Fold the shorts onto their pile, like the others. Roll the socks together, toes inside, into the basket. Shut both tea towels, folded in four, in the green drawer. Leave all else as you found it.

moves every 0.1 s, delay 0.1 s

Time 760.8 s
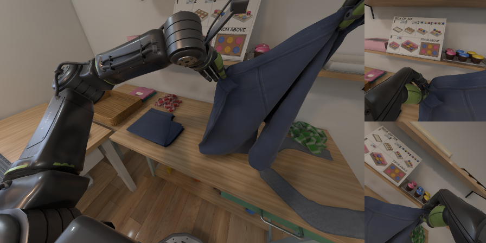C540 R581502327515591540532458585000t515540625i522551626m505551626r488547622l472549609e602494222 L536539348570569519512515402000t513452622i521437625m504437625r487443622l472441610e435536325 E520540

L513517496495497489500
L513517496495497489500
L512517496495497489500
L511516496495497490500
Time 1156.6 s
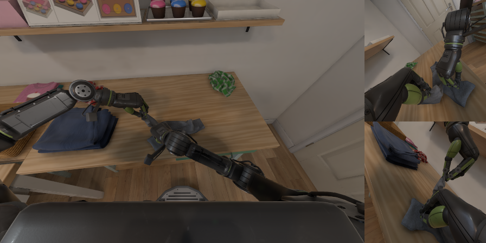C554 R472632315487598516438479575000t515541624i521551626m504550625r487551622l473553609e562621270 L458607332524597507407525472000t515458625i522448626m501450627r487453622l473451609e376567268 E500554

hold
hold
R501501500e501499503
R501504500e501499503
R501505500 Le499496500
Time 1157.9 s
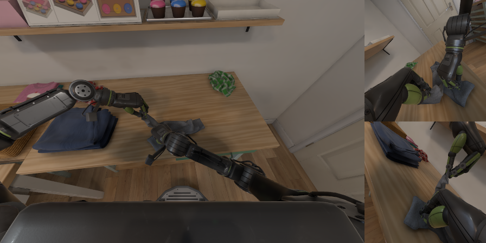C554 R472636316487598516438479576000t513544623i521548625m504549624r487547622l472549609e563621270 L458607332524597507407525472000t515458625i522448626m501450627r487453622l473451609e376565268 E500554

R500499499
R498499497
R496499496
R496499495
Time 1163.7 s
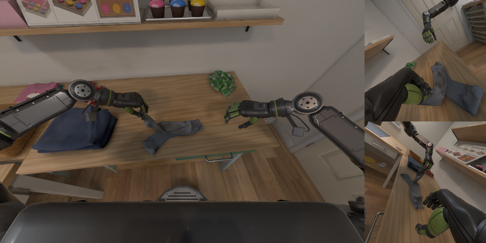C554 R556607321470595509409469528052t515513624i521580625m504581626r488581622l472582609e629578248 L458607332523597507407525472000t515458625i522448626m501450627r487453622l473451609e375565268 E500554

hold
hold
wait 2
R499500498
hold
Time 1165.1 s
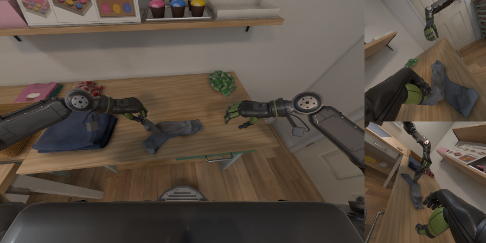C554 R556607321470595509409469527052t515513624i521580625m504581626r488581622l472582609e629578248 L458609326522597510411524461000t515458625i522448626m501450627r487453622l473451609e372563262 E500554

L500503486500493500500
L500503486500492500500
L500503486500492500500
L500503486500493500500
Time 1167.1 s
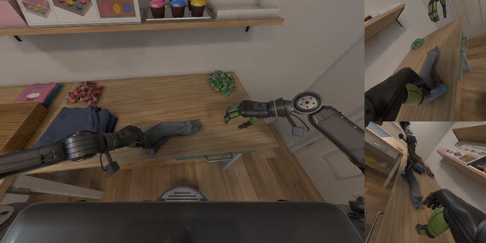C554 R556607321470595509409469527052t515513624i521580625m504581626r488581622l472582609e629578248 L457624305510599511434515426000t515458625i522447626m502451627r487453622l473451609e369563249 E500554

L500509496498499502500
L500508496498499502500
L499505497
hold
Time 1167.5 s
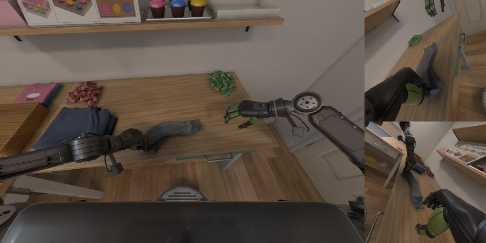C554 R556607321470595509409469527052t515513624i521580625m504581626r488581622l472582609e629578249 L456628304507599508435511425000t515458625i522447626m502451627r487453622l473451609e369565250 E500554

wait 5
L499499500
hold
hold
L500499499
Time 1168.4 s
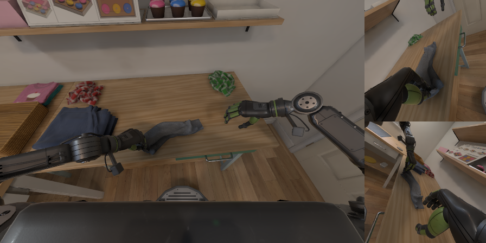C554 R556607321470595509409469527052t515513624i521580625m504581626r488581622l472582609e629578249 L456629304507599508435511425000t515458625i522447626m502451627r487453622l473451609e369565250 E500554

hold
L499499501 B499499500
L498499503 B496498500
R500499499 L496499506 B493496500
L495499507 B491495500
L495499509 B489494500
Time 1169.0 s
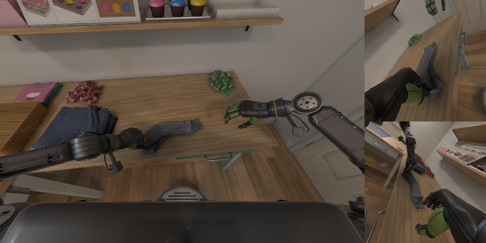C554 R556607321470595509409469527052t515513624i521580625m504581626r488581622l472582609e629578248 L455629305507599508434511425000t515458625i522447626m502451627r487453622l473451609e370565250 E500554

L494499511 B488493500
L493498512 B488493500
L493499512 B488493500
L494499511 B489494500
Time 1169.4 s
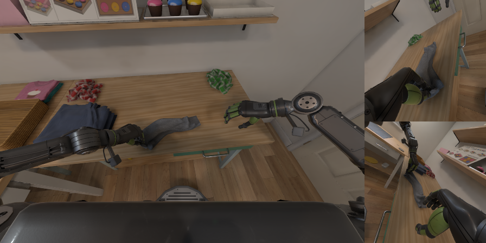C554 R556607321470595509409469527052t515513624i521580625m504581626r488581622l472582609e629578249 L452628311507599508434511425000t515458625i522447626m502451627r487453622l473451609e369565251 E500554

L495499509 B490495501
L496499507 B492496501
L497500504 B495497500
L498499502
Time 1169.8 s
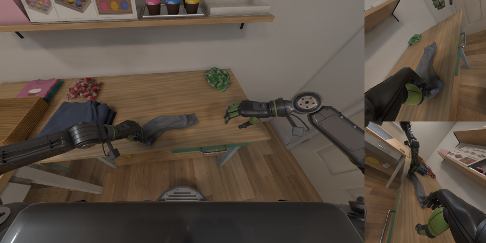C554 R556607321470595509409469527052t515513624i521580625m504581626r488581622l472582609e629578249 L450628315507599508435511425000t515458625i522447626m502451627r487453622l473451609e369565252 E500554

hold
L499500501
hold
hold
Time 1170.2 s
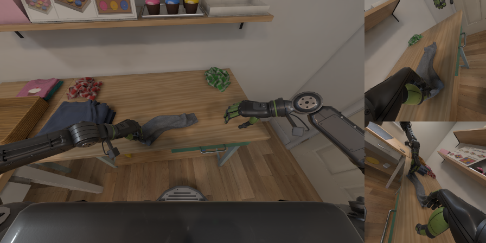C554 R556607321470595509409469527052t515513624i521580625m504581626r488581622l472582609e629578248 L450628316507599509435511425000t515458625i522447626m502451627r487453622l473451609e370564252 E500554

hold
L500499495500499500500
L500500493499498500500
L501501492499497501500
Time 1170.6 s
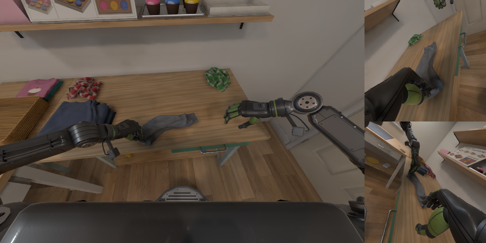C554 R556607321470595509409469527052t515513624i521580625m504581626r488581622l472582609e629578249 L450629315507599508435511425000t515458625i522447626m502451627r487453622l473451609e369564252 E500554

L501501491499497501500
L501500491499498500500
L501500491499498500500
L501501491499497501500
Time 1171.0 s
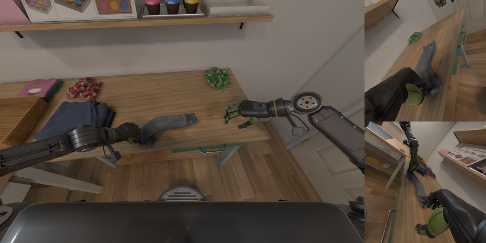C554 R556607321470595509409469527052t515513624i521580625m504581626r488581622l472582609e629578249 L450629312506600507438509422000t515458625i522447626m502451627r487453622l473451609e369564251 E500554

L501500492499497501500
L502498498497499502500
L504496503495501504500
L506495505494502505500
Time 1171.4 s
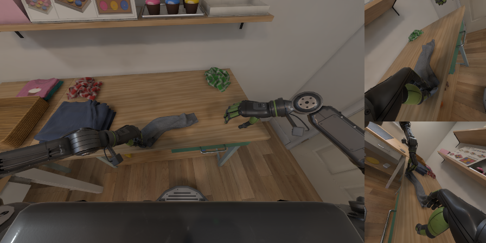C554 R556607321470595509409469527052t515513624i521580625m504581626r488581622l472582609e629578249 L451629309503600505440506420000t515458625i522447626m502451627r487453622l473451609e370565251 E500554

L506494505493502505500
L506494505494501505500
L506495505494501505500
L506497506495502504500
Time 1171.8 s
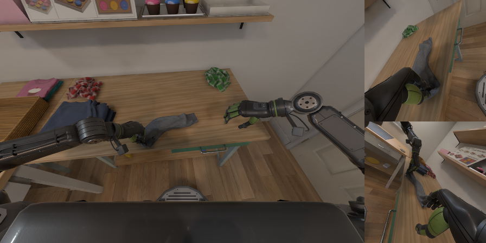C554 R556607321470595509409469527052t515513624i521580625m504581626r488581622l472582609e629578248 L453627311496600495438494422000t515458625i522447626m502451627r487453622l473451609e372568259 E500554

L506499507496502504500
L506501506496501504500
L506501506495501504500
L506500507495501504500
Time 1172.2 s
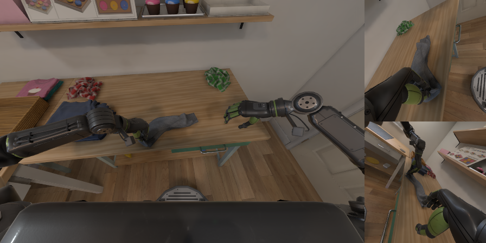C554 R556607321470595509409469527052t515513624i521580625m504581626r488581622l472582609e629578248 L455627314490599488437484424000t515457625i522447626m502451627r487453622l473451609e377571268 E500554

L506501507496501504500
L506501507496501503500
L506501506496501503500
L506502506496501503500
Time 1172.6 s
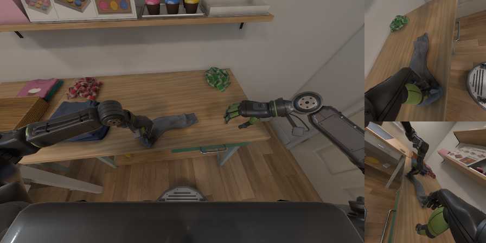C554 R556607321470595509409469527052t515513624i521580625m504581626r488581622l472582609e629578248 L458628317484597480437474427000t515457625i522447626m502451627r487453622l473451609e383574277 E500554

L505504505497501503500
L504505505497501503500
L505505505497501503500
L505504505497501503500
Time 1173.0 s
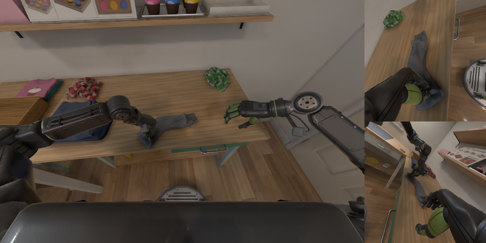C554 R556607321470595509409469527052t515513624i521580625m504581626r488581622l472582609e629578248 L460630320479595476437468429000t515457624i522447626m502451627r487453622l473451609e386575281 E500554

L504504505497500503500
L502502503498500502500
hold
hold
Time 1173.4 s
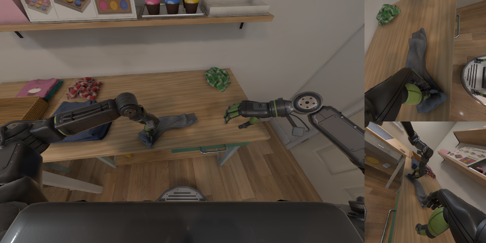C554 R556607321470595509409469527052t515513624i521580625m504581626r488581622l472582609e629578248 L462632322475593472438463431000t515457624i522447626m502451626r487453622l473451609e390577285 E500554

hold
hold
hold
L499500499
L498500499
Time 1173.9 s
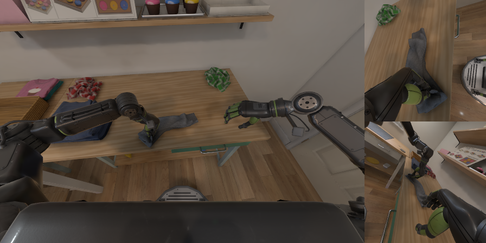C554 R556607321470595509409469527052t515513624i521580625m504581626r488581622l472582609e629578248 L462632322475593472438463431000t515457624i522447626m502451626r487453622l473451609e390577285 E500554

hold
hold
hold
L501500500502500498500t504471485i497518492m503509495r500497500l499498500
L502501501504500497500t502490494i498501498m502497498r500493500l497490501
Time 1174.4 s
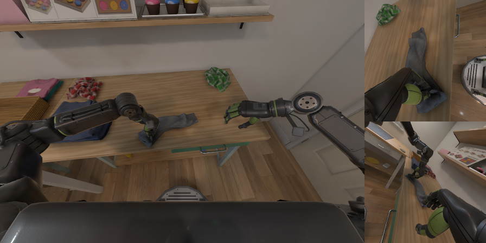C554 R556607321470595509409469527052t515513624i521580625m504581626r488581622l472582609e629578248 L461632322475593473438463431000t515457624i522447626m502451627r487453622l473451609e390577284 E500554

L501501501505500496500t501514499i499487499m502480501r498475502l498481501
L501500501505500496500t501523501i500482500m501482500r499476500l500480500
L501500501504500496500t500526502i500483499m502486499r501483500
L501501501504500496500t500513500m501491498r502494499l501492499
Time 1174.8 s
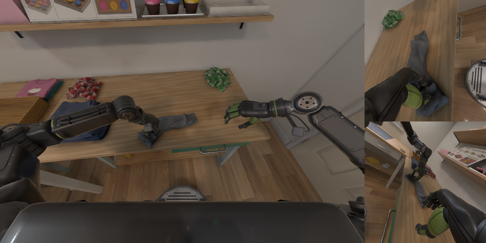C554 R556607321470595509409469527052t515513624i521580625m504581626r488581622l472582609e629578248 L462633323480596478436471429017t515468624i521436626m503435627r486432623l471433610e388577282 E500554

L501501501505500495500t500503500i500497499m500495499l501495499
L500500500506500495500
L500500499506500495500
L500500499506500495500
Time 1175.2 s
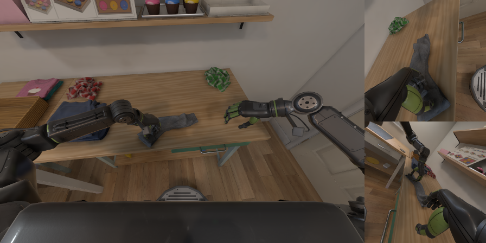C554 R556607321470595509409469527052t515513624i521580625m504581626r488581622l472582609e629578248 L463633324487598485435480427038t515480624i521427625m504427625r488426622l472425609e386578279 E500554

L499501499506500495500
L500500499506500495500
hold
hold
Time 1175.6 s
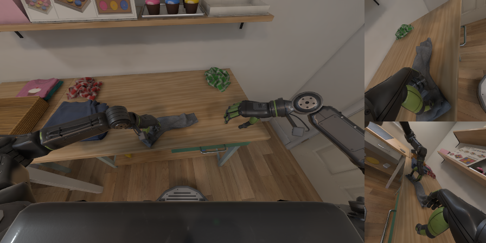C554 R556607321470595509409469527052t515513624i521580625m504581626r488581622l472582609e629578248 L464634324494600495434492426038t515480625i521427625m504427625r488426622l472424609e382579274 E500554

L499500500500500499500
hold
L499499499
hold
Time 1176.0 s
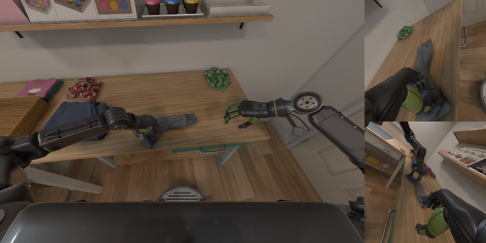C554 R556607321470595509409469527052t515513624i521580625m504581626r488581622l472582609e629578248 L464634324495600495434493426038t515480625i521427625m504427625r488426622l472424609e382579273 E500554

hold
L500499499
hold
L500498499
hold
L500499499
hold
L499497499501500499500t500506500i500494501m500494501r500494500l500494500
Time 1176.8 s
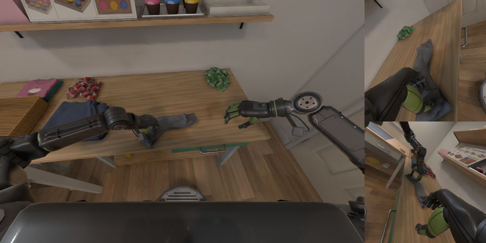C554 R556607321470595509409469527052t515513624i521580625m504581626r488581622l472582609e629578248 L464634324495600495433493426038t515480625i521427625m504427625r488426622l472424609e382578273 E500554

L499492498503500497500
L499488498505500496500m500495500
L498488498506500496500
L496489496506500495500
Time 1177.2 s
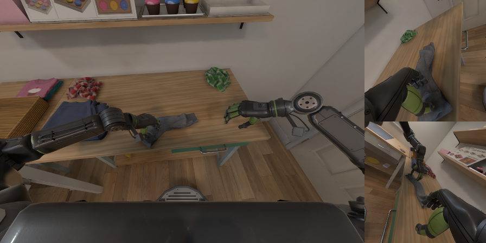C554 R556607321470595509409469527052t515513624i521580625m504581626r488581622l472582609e629578248 L464630324500600500433500426049t515485625i521421626m504421626r488421622l472419609e381577271 E500554

L494491494506500495500
L493493492505500495500
L493493491505500495500
L492493491506500495500
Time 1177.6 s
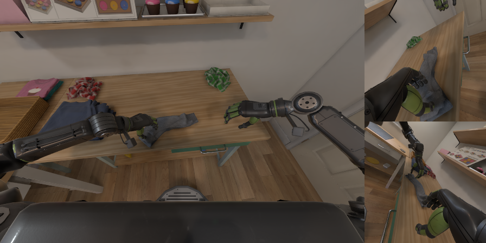C554 R556607321470595509409469527052t515513624i521580625m504581626r488581622l472582609e629578248 L462627322507599508434511426050t515485625i521421626m504420625r488421622l472419609e376575264 E500554

L492493491506500495500
L494494492504500496500
L497497495502500498500
hold
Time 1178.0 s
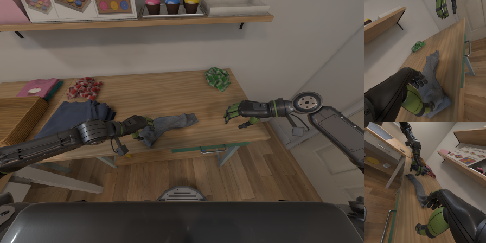C554 R556607321470595509409469527052t515513624i521580625m504581626r488581622l472582609e629578249 L459624319513598515435520427050t515485625i521421626m504420625r488421622l472419609e372571257 E500554

hold
hold
hold
L497501497501500499500t500496500i500504500m500504500r500504500l500504500
L493503496502499498500t500491499i500505499m500502500
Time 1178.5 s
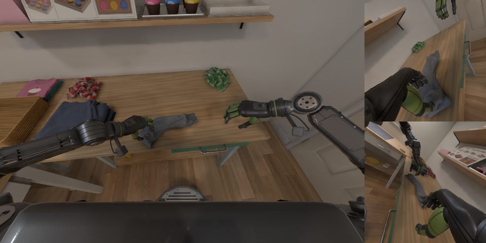C554 R556607321470595509409469527052t515513624i521580625m504581626r488581622l472582609e629578248 L459624319513598516435521427049t515485625i521421626m504421625r488421622l472419609e372570255 E500554

L492504495502499497500t500497500i500503500m500503500
L492504494503499497500t500492499i500505499m500503499
L492504495503499498500t500502500i500499500m500502500
L493504495502500498500i500499500
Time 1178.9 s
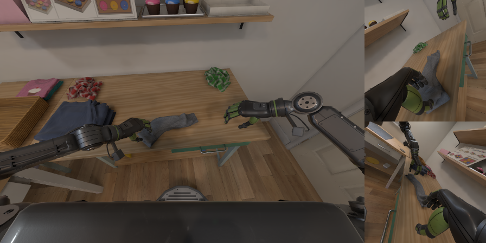C554 R556607321470595509409469527052t515513624i521580625m504581626r488581622l472582609e629578249 L456627317517597520437526427036t515477624i521427625m504425625r488424622l472422609e370568250 E500554

L495507497501500499500
L498510498
L501510500
L501510500
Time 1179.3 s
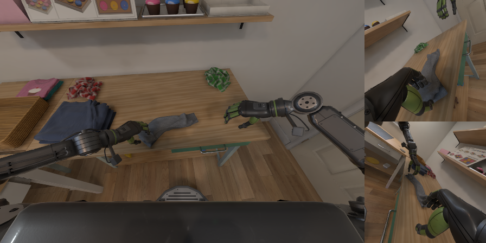C554 R556607321470595509409469527052t515513624i521580625m504581626r488581622l472582609e629578249 L455630317518596521437528427041t515481624i521425625m504425625r488424622l472422609e370569249 E500554

L500511500
L500510500
L500506499
L500501499
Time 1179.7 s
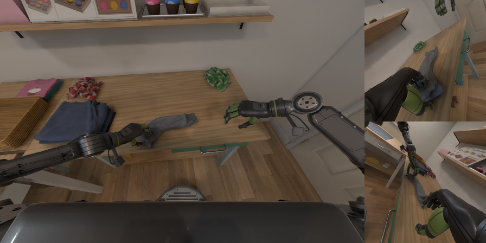C554 R556607321470595509409469527052t515513624i521580625m504581626r488581622l472582609e629578249 L455635317518596521437528427041t515481624i521425625m504425625r488424622l472422609e371571250 E500554

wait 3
L500500499
hold
L500500499
hold
hold
Lt500496500i500505500m500505500r500505500l500506500
L501501500
